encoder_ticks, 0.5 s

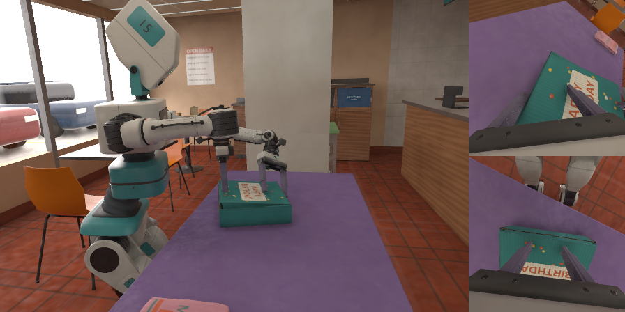R joints 95 13 -96 108 92 -84 -85, 359 5 115, 3 -1 -100, 1 100 -1, 77. L joints 72 23 -79 62 -68 65 -28, 563 7 71, -6 -67 -74, -81 -40 43, 106. Torso joints 295. Base. Camera 321 -1222 529, 6 97 -23, 100 -8 -4
3130,2197,956,3276,3091,1088,1086,77,2868,2314,1148,2752,1276,2790,1729,106,295,0,0,2048

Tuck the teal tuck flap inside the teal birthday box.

3094,2196,934,3256,3068,1109,1067,77,2866,2311,1144,2750,1270,2786,1730,105,295,0,0,2048
